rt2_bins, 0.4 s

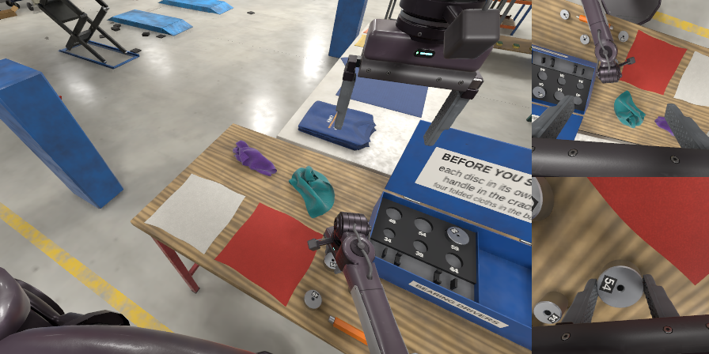R 478 -87 23, 0 0 -100, 84 55 0, 53. L 441 -53 550, 0 0 -100, 0 100 0, 110. Base. Head 17 49. Camera 130 22 758, 63 20 -75, 30 -96 0

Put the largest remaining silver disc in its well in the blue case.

0 128 128 142 128 128 128 152 128 128 128 128 128 128 0 128 128 128 128 128
